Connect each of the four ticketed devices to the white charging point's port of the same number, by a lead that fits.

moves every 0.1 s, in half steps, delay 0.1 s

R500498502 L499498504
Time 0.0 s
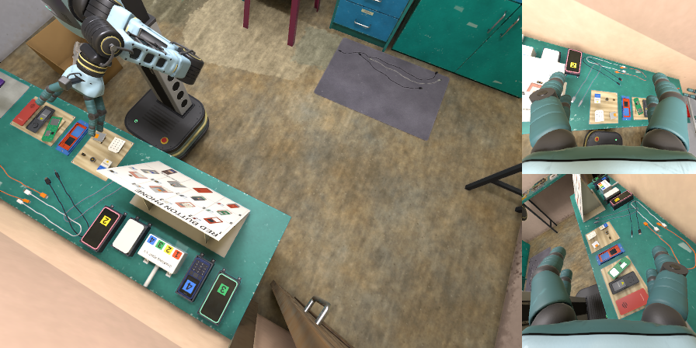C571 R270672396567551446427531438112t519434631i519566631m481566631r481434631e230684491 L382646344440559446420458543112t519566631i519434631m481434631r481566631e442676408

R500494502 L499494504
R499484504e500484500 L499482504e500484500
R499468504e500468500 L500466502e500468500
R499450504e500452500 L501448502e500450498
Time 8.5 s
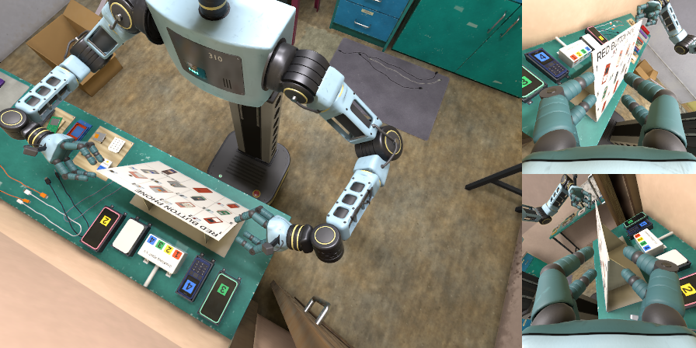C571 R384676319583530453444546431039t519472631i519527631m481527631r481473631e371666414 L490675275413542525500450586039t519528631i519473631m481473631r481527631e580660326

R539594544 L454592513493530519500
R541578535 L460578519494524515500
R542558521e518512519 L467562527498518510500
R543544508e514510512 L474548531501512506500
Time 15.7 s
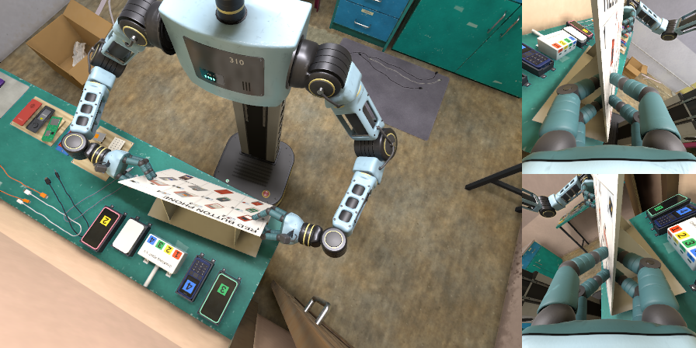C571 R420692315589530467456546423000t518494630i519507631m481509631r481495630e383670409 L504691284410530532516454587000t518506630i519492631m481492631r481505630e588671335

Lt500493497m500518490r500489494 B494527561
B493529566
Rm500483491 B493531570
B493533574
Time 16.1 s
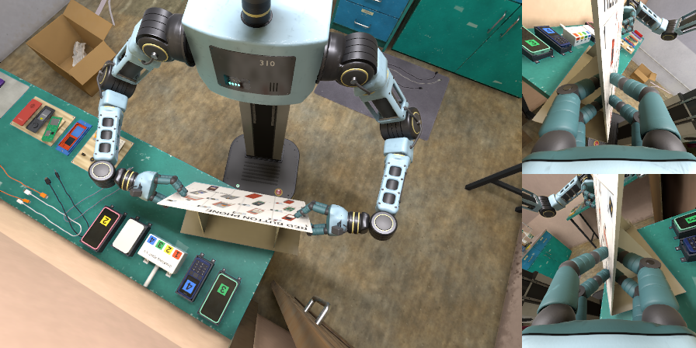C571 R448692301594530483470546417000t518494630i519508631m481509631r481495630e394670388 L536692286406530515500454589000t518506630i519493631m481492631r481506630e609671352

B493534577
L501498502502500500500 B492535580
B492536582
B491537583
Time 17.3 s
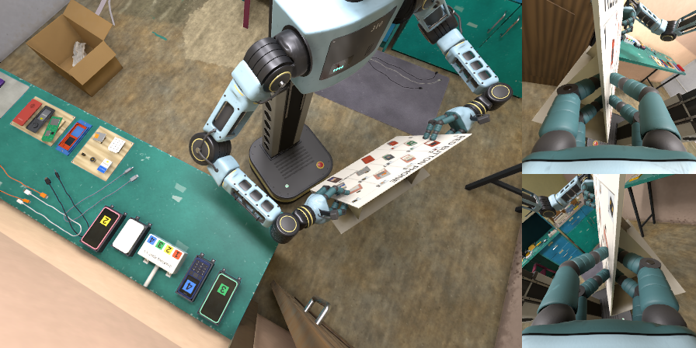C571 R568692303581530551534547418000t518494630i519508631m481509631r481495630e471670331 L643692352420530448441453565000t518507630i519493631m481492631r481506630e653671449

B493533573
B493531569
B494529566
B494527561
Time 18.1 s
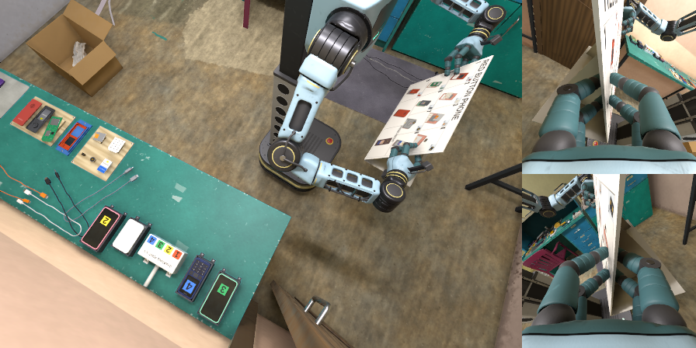C571 R623692340555530578563546438000t518494630i519508631m481509631r481495630e522670327 L674691413446529421420453537000t518507630i519493631m481492631r481506630e645671506

B497514533
B498512526
B499509519
B500505512
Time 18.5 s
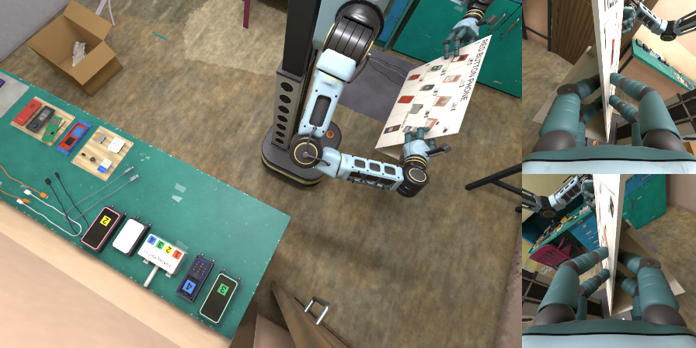C571 R634692353547530583569546444000t518494630i519508631m481509631r481495630e536670330 L677691431454530416416453529000t518507630i519493631m481492631r481506630e639671521

B500502506
hold
hold
hold
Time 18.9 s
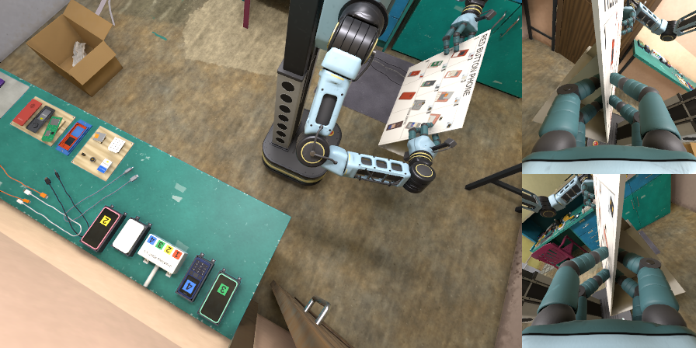C571 R637692355545530584570546446000t518494630i519508631m481509631r481495630e539670331 L678692434456530415416453527000t518507630i519493631m481492631r481506630e638671524

hold
hold
hold
R498504501 L498502501
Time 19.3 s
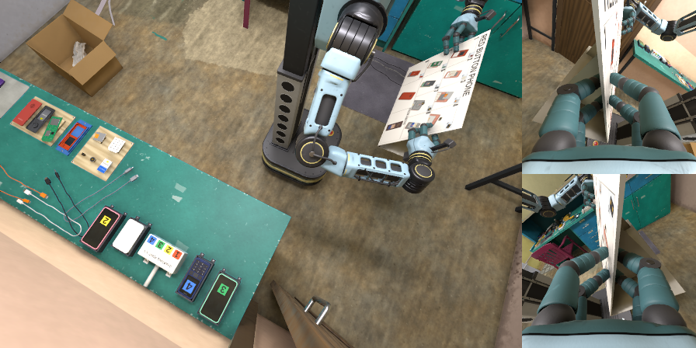C571 R637692355545530584570546446000t518494630i519508631m481509631r481495630e539670330 L678691434456530415416453527000t518507630i519493631m481492631r481506630e638671523

R498510501e502512500 L498510501e500512498
R498520501t500507497m500482490e502522500 L498520501e500522498
R498528500e500532498 L498528501e502532500
R498536500e500540498 L498536500e502540500
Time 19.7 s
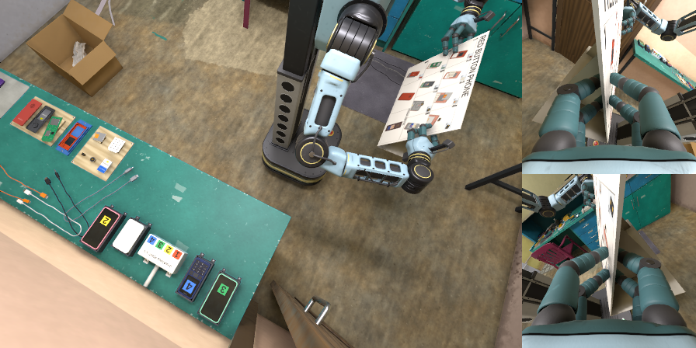C571 R637693355545530584570546446000t518494630i519508631m481509631r481495630e539671331 L678693434456530415416453527000t518507630i519493631m481492631r481506630e638673523

R498544500e500548498 L498544500e502548500
R498552501e500554500 L498552501e502554499
R498560501e502558500 L498560501e500558498
R498568501e503560503 L498568501t500494498i500515492r500490496e499560496
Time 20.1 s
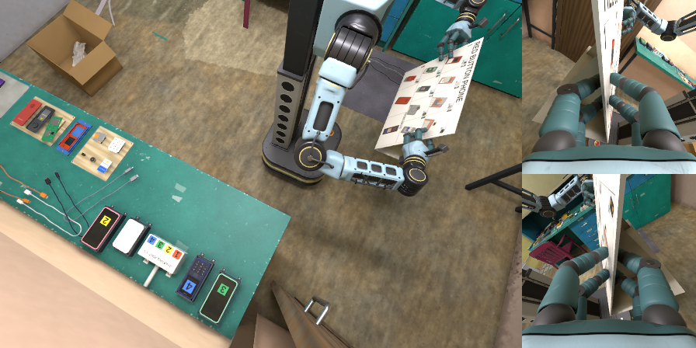C571 R637700355545530584570546446000t518494630i519508631m481508631r481495630e539679331 L678700434456530415416453527000t518507630i519493631m481492631r481506630e638680523

R498562501e503558503 L498564501e501558496
R498556501e502556500 L498556501e500556498
R498552501e500554498 L498552501e502554500
R498556501e502556500 L498554501e502556499
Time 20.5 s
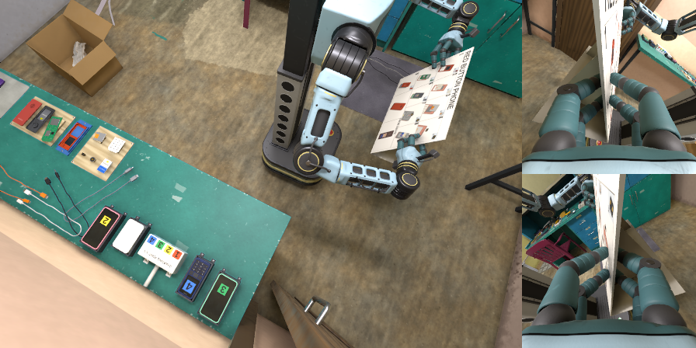C571 R637711355545530584570546446000t518494630i519508631m481508631r481495630e539688331 L678711434456530415416453527000t518507630i519493631m481492630r481506630e638689523

R498554501e502556500 L498554500e502556499
R498554500e502556500 L498554500e502556499
R498550500e500554498 L498552500e502556500
R498552501e502556499 L498552501e502556500
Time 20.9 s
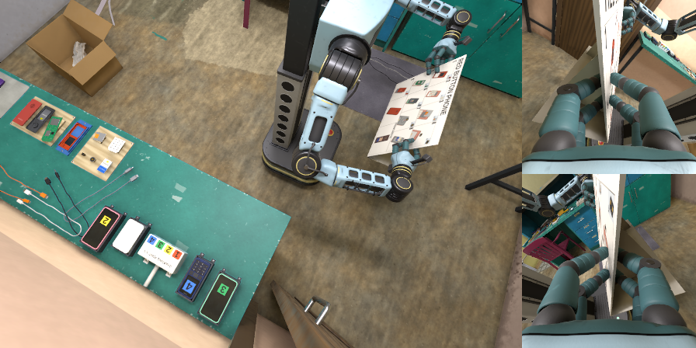C571 R637720355545530584570546446000t518494630i519508631m481508631r481495630e539697331 L678720434456530415416453527000t518507630i519493631m481492630r481506630e638698523

R498556501e502556500 L498554501e500556498
R498556501e502556500 L498554501e500554498
R498554501e502554500 L498554501e500554498
R500550502e502554499 L500552502e502554499
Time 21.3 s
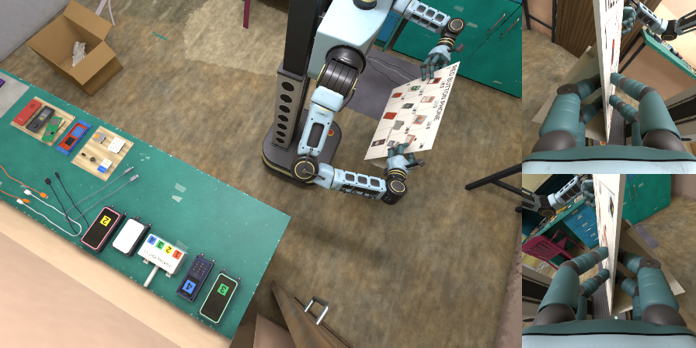C571 R636729355545530584570546446000t518494630i519508631m481508631r481495630e539706331 L678729434456530415416453527000t518507631i519493631m481492630r481506630e638707523

R500550502e500554498 L500550502e502554500
R498554500e502556499 L500554500e502556499
R498554500e500556498 L498554500e502556499
R498552500e500556498 L498554500e500556500
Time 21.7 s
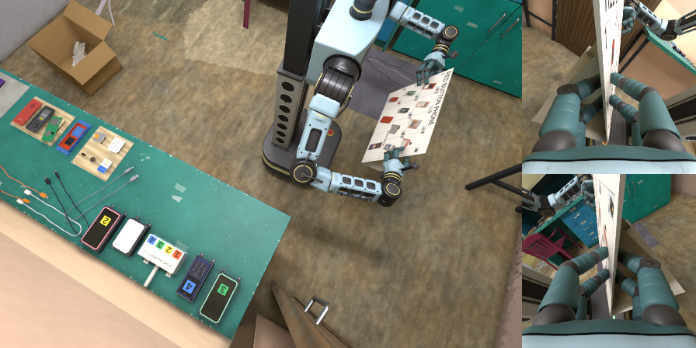C571 R637738355545530584570546446000t518494630i519508631m481508631r481495630e539715331 L678738434456530415416453527000t518507631i519493630m481492630r481506630e638716523

R498554501e502556500 L498554501e500556500
R498554501e502556500 L498552501e500554500
R498552501e502554500 L498552501e500554500
R498550500e500552498 L498550501e502554500
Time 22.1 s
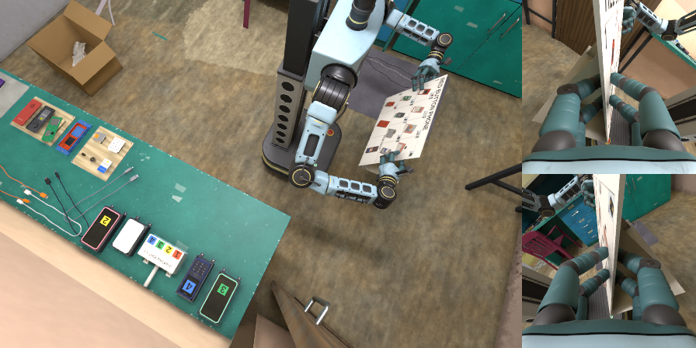C571 R636747355545530584570546446000t518494630i519508631m481508631r481495630e539724331 L678747434456530415416453527000t518507631i519493630m481492630r481506630e638725523

R498552500e500554498 L498552501e502554500
R500554500e502556499 L500554500e502556499
R500556502e502556500 L500556500e500556498
R498552501e500554500 L500552502e500554498
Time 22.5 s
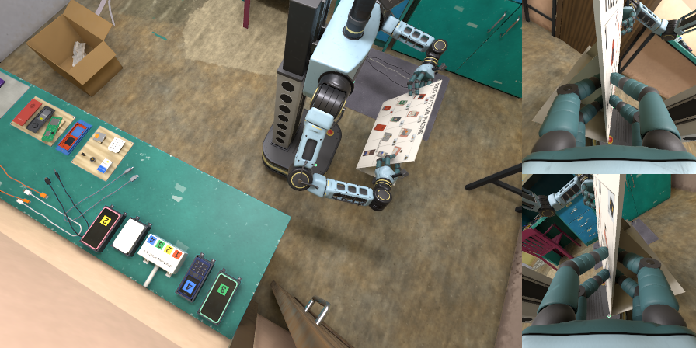C571 R637756355545530584570546446000t518494630i519508631m481508631r481495630e539733331 L678756434456530415416453527000t518507631i519493630m481492630r481506630e638734523

R498550501e500554500 L498550501e500554500
R498552501e500554500 L498552501e500554500
R498552500e502554499 L498552500e502554500
R498554500e502554499 L498554500e502554500
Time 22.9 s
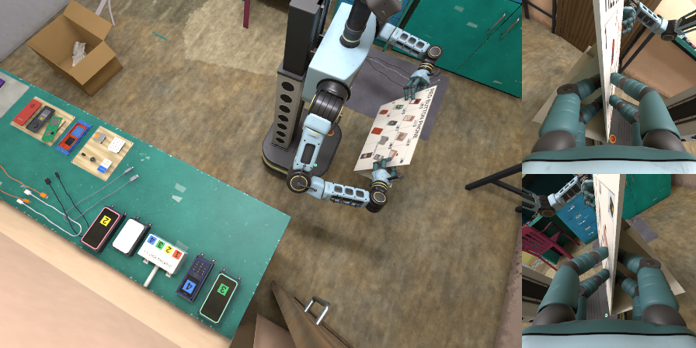C571 R636765355545530584570546446000t518494630i519508631m481508631r481495630e539742331 L678765434456530415416453527000t518507631i519493630m481492630r481506630e638743523

R498552500e500554498 L498552500e502554500
R498552501e500556500 L498552501e500556500
R500552502e500556500 L500552502e500556500
R500552502e502556500 L500554502e500556498
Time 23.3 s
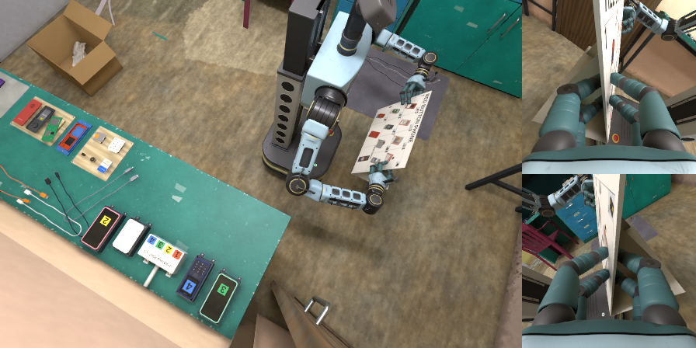C571 R636774355545530584570546446000t518494630i519508631m481508631r481495630e539751331 L678774434456530415416453527000t518507631i519493630m481492630r481506630e638752523

R500550500e502554499 L500550500e502554500
R498546500e500552498 L498544500e501552502
R498538500e499548496 L498536500e501548502
R498528501e499536498 L498528501e501538502
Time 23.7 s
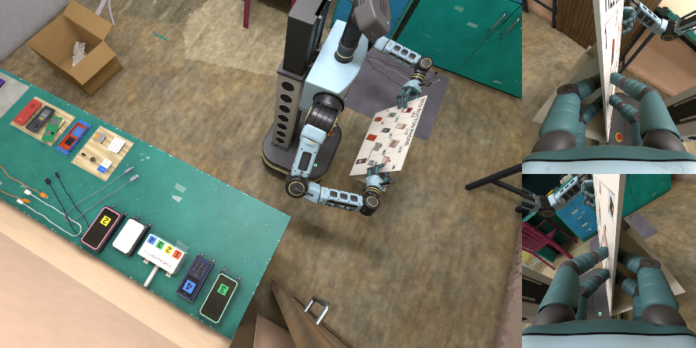C571 R637782355545530584570546446000t518494630i519508631m481508631r481495630e539760331 L678782434456530415416453527000t518507631i519493630m481492630r481506630e638761523

R500520502e500524498 L500520502e502524500
hold
hold
hold
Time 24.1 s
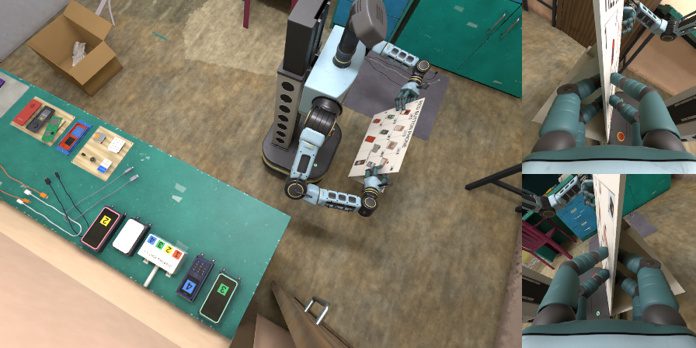C571 R637786355545530584570546446000t518494630i519508631m481508631r481495630e539765330 L678786434456530415416453527000t518507631i519493630m481492630r481506630e638766523

hold
L498500500
R498502500 L498502500
R498508500e500512500 L498510500e500512500
R498518501e500520500 L498518501e500520500
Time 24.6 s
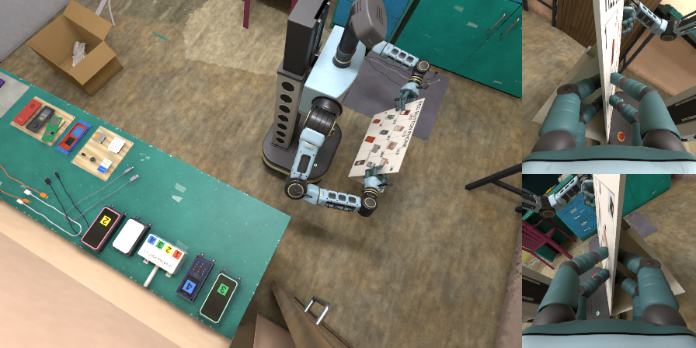C571 R637787355545530584570546446000t518494630i519508631m481508631r481495630e539765330 L678787434456530415416453527000t518507631i519493630m481492630r481506630e638766523

R498528501e500532500 L498528501e500532500
R498536501e500538500 L498536501e500538500
R498546500e502546500 L500546500e500546498
R500554500t501506497i499484492m499481489r499513493e502552500 L500554500e500552498
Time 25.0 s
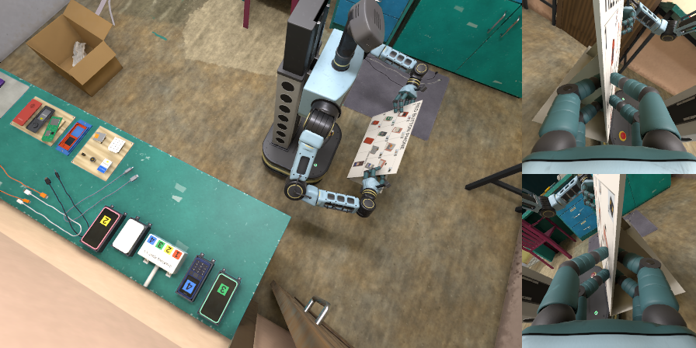C571 R636792355545530584570546446000t518494630i519508631m481508631r481495630e539769331 L678792434456530415416453527000t518507631i519493630m481492630r481506630e638770523

R500562500e504558501 L500562500e501556496
R500562500e502558500 L498562501t501493497i499514493r499490495e500558498
R498560500e502558500 L498560501e500558498
R498556501e500556500 L498556501e500556500
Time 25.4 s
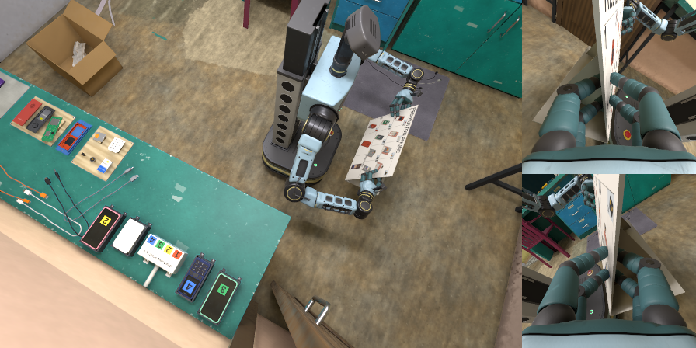C571 R637802355545530584570546446000t519493630i519507631m481508631r481494630e539778331 L678802434456530415416453527000t519507630i519493631m481492630r481506630e638779523

R498554501e500556500 L500554500e500556500
R498554500e500556500 L500554500e502556500
R500554500e502556500 L500554500e502556500
R500556500e502556500 L500556500e500556500
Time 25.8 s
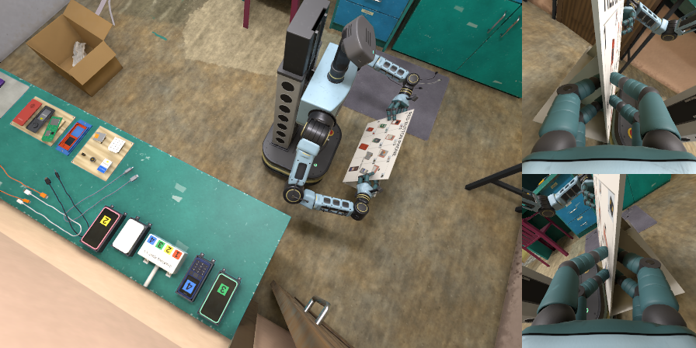C571 R636811355545530584570546446000t519493630i519507631m481508631r481494630e539787331 L678811434456530415416453527000t519507630i519493631m481492630r481506630e638788523

R500554500e500554500 L500554502e500554500
R498552500e500554500 L498552501e500554500
R498550501e500554498 L498550501e500554500
R498552501e500554500 L498552500e500556500
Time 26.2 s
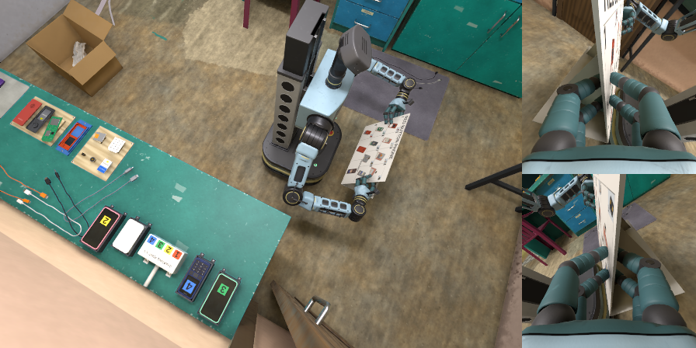C571 R637820355545530584570546446000t519493630i519507631m481508631r481494630e539796331 L678820434456530415416453527000t519507630i519493631m481492630r481506630e638797523

R500554500e500554498 L500552500e502554500
R500552500e500554498 L500552500e502554500
R500554500e502556500 L500554500e500556500
R498554501e500556500 L500554502e500556500
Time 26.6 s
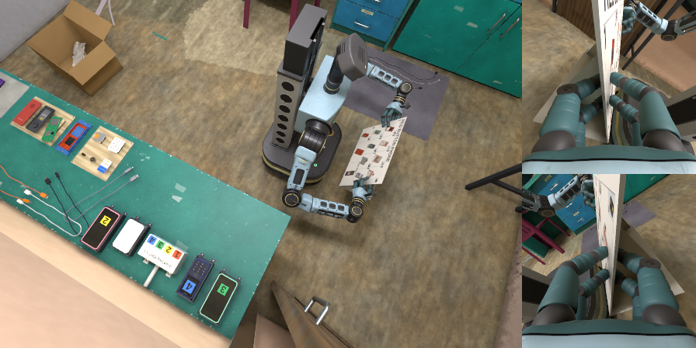C571 R637829355545530584570546446000t519493630i519507631m481508631r481494630e539805331 L678829434456530415416453527000t519507630i519493631m481492630r481506630e638806523

R498556501e500556500 L500556502e500556500
R498554500e500556500 L498554501e500556500
R500552500e500554498 L498552500e500554500
R500552500e502554500 L500552500e500554500
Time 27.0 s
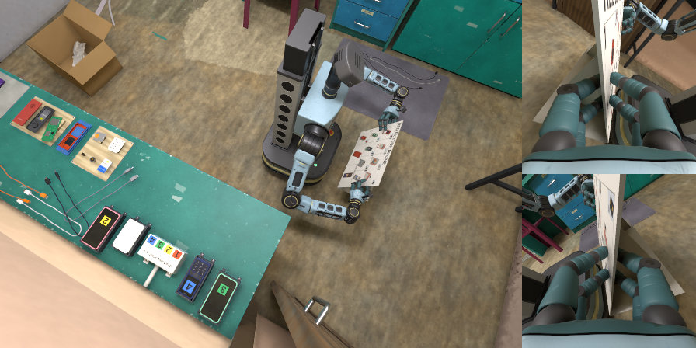C571 R636838355545530584570546446000t519493630i519507631m481508631r481494630e539814331 L678838434456530415416453527000t519507630i519493631m481492630r481506630e638815523

R500552500e500554500 L500552500e502552500
R498552500e500554500 L500552500e500554500
R498552500e500554500 L500552500e500554500
R498552500e500554500 L500552500e500554500
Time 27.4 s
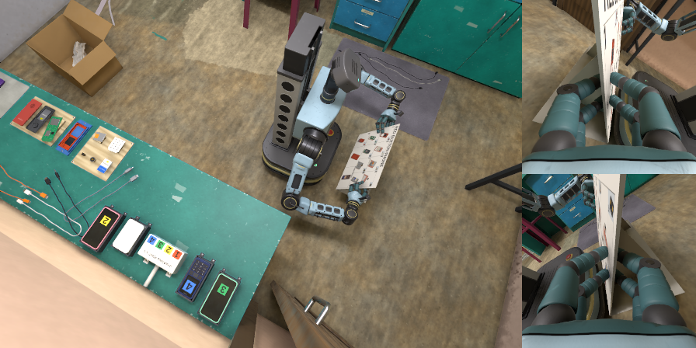C571 R636847355545530584570546446000t519493630i519507631m481508631r481494630e539823331 L678847434456530415416453527000t519507630i519493631m481492630r481506630e638824523

R500552500e500554498 L500552502e500554500
R500552500e500554498 L500552502e500554500
R500552500e500554498 L500552502e500554500
R498552500e500554500 L500554500e500554500
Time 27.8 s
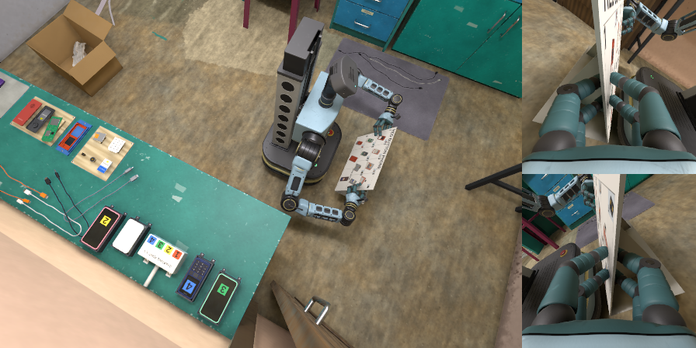C571 R636856355545530584570546446000t519493630i519507631m481508631r481494630e539832331 L678856434456530415416453527000t519507630i519493631m481492630r481506630e638833523

R498552500e500554500 L500552500e500554500
R498552500e500554500 L500552500e500554500
R500550500e500554498 L500548502e500552502
R500544500e499552498 L500544502e501552502
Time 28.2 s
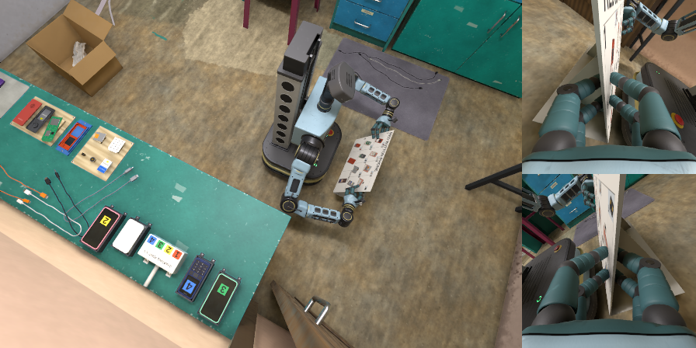C571 R636865355545530584570546446000t519493630i519507631m481508631r481494630e539841331 L678864434456530415416453527000t519507630i519493631m481492630r481506630e638842523

R500536500e499548496 L500536502e501548504
R498528500e499536498 L500528500e501536502
R498518500e500524498 L500518500e501524502
Re500510500
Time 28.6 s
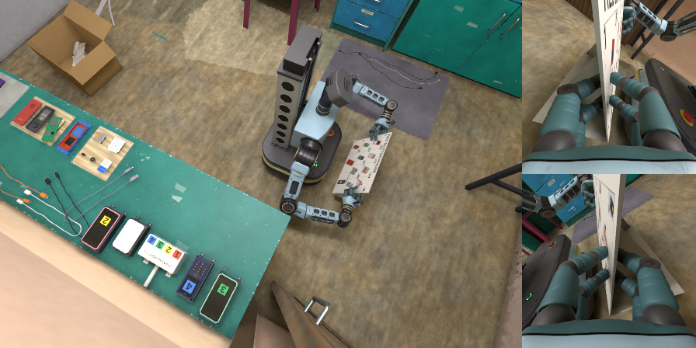C571 R636871355545530584570546446000t519493630i519507631m481508631r481494630e539849331 L678870434456530415416453527000t519507630i519493631m481492630r481506630e638850523

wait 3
R500500500
hold
hold
R500504500 L500504500
R500512500 L500512500
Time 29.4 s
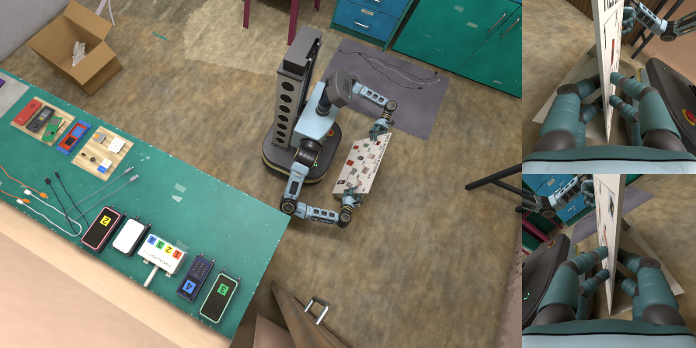C571 R636872355545530584570546446000t519493630i519507631m481508631r481494630e539850331 L678871434456530415416453527000t519507630i519493631m481492630r481506630e638851523

R502532499 L502532499
R505552497 L505552497
R507570496t499506498m500482490r500514493 L507570496
R509580496 L509580496
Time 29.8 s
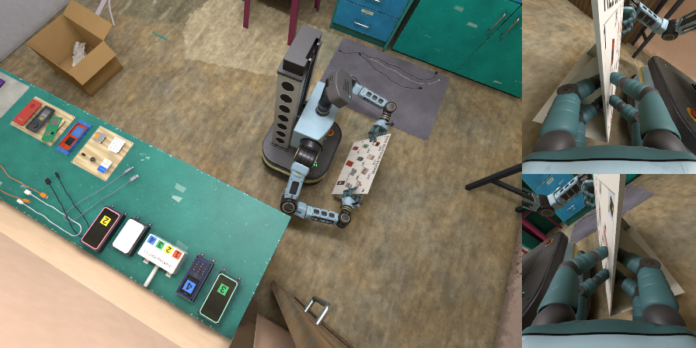C571 R637876355545530584570546446000t519493630i519507631m481508631r481494630e540851332 L678876434456530415416453527000t519507630i519493631m481492630r481506630e638852522

R509582496 L509584496
R507584496 L509582496
R507572498 L505572497
R505560497 L505558497
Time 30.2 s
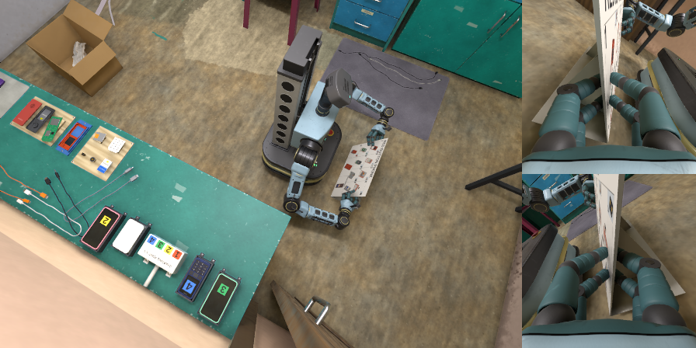C571 R638889354545530585571547447000t518493630i519507631m481508631r481494630e545855335 L680889433456529415416453528000t519507630i519493631m481492630r481506630e639856516

R502544499 L502544499
R500534500 L502534500
R500526500 L500528500
R500522500 L500524500
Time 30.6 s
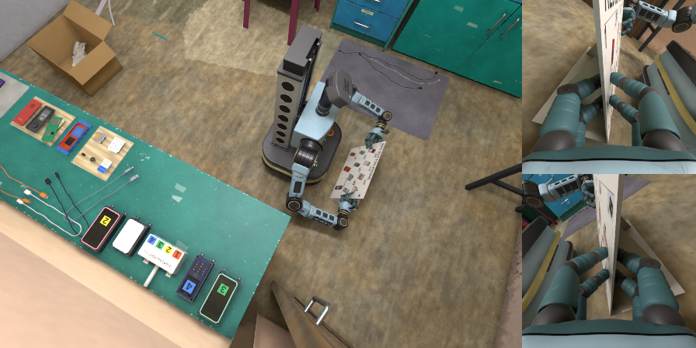C571 R639898354545530584570547446000t518493630i519507631m481508631r481494630e548858337 L680898433456529415416453527000t519507630i519493631m481492630r481506630e639858512

R498522500 L498522500
R498522501 L498522501
R498522501t500510495m500486493r500517492 L498522501t499490496m500513494r500484493
hold
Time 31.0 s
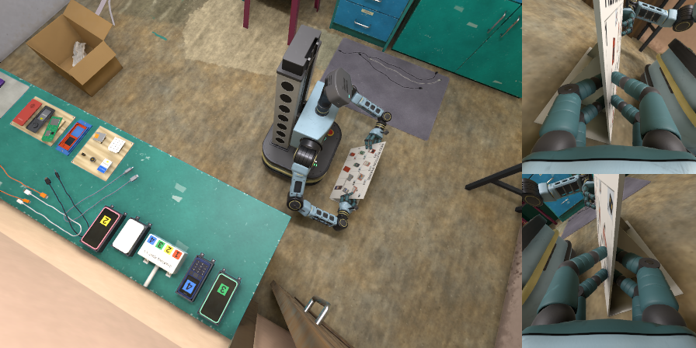C571 R639899354545529585571546447000t519492631i519506631m481506630r481492631e549858337 L681899433456529415416454528000t520508631i519494630m481495629r481509630e640858510

hold
hold
R498510501500500502500 L498510501502500500500
R500502500500500500500 L498502501500500500500
R500500500 L498500500
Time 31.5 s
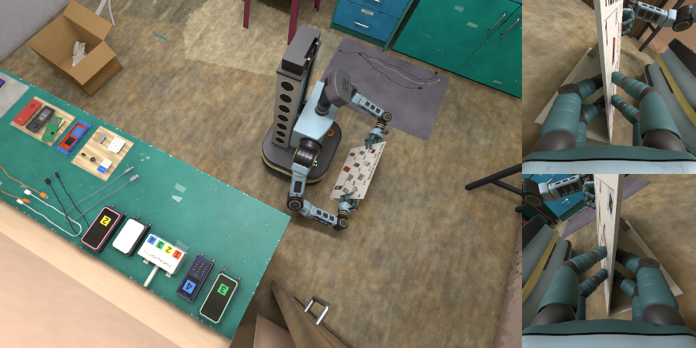C571 R639899354545529585571546447000t519492630i519506631m481506630r481492631e550858337 L681899433456528415416454528000t519508631i519494630m481495630r481509630e640858510

hold
L500502500
hold
Li500514493m500514493r500485493
hold
Lt500493497i500511494m500511494r500488495
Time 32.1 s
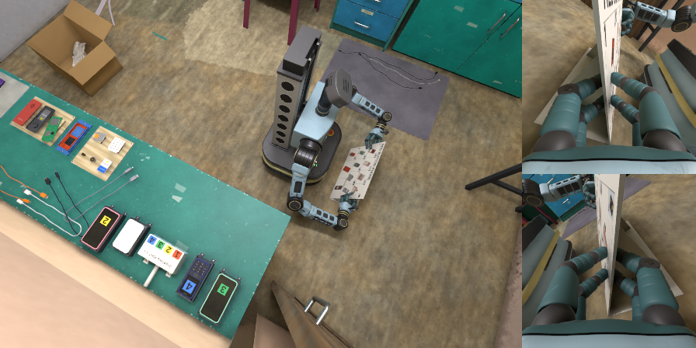C571 R639899354545529585571546447000t519493630i519506631m481506630r481493631e549858337 L681899433456528415416454528000t519508631i519494630m481494630r481508630e640858511

Lt500509503i500494502m500494502r500505502
Lt500527506i500472507m500467506r500527506
Lt500548503i500455505m500454505r500545505
Lt500547498i500448499m500448499r500547501
Li500461495m500463495r500537496
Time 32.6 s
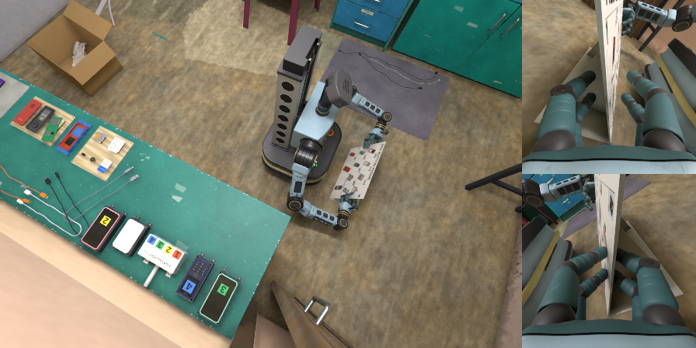C571 R639899354545529585571546447000t519493630i519506631m481506630r481493631e549858337 L681899433456528415416454528060t519541636i519465637m481463637r481536637e640858511

Lt500517495i500476494m500478494r500523494
Lm500490497
hold
Rt500506498i500488494m500489495r500513495
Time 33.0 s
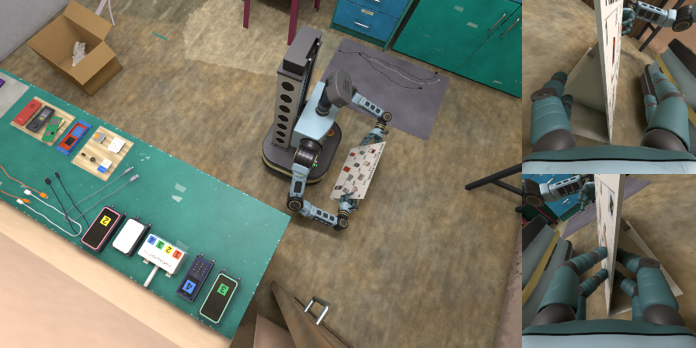C571 R639899354545529585571546447000t519493630i519506631m481506630r481493631e549858337 L681899433456528415416454528112t519565631i519435631m481435631r481564632e640858511

Rt500491503i500505502m500506502r500496502
Rt500471507i500532506m500527506r500469506
Rt500451503i500545504m500550503r500456504
Rt500453499i500546501m500551500r500456501
Ri500535496r500465496
